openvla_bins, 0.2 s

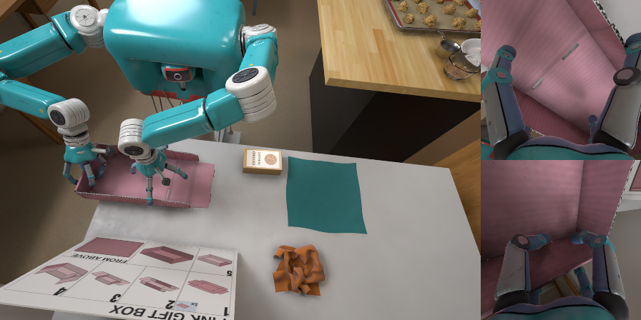R -477 57 727, -10 85 52, -73 29 -62, 46, tips 0 -30 123, 30 0 123, 0 29 123, -30 0 123. L -256 47 732, -4 46 89, -8 88 -46, 126, tips 0 97 107, 81 0 117, 0 -97 108, -82 0 117. Base. Camera 1488, 5 -46 -88

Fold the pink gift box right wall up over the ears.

128 130 131 128 128 128 93 128 128 128 128 128 128 128 128 128 128 128 128 128 128 128 128 128 128 255 128 128 128 128 128 128 128 128 128 128 128 128 128 128 128
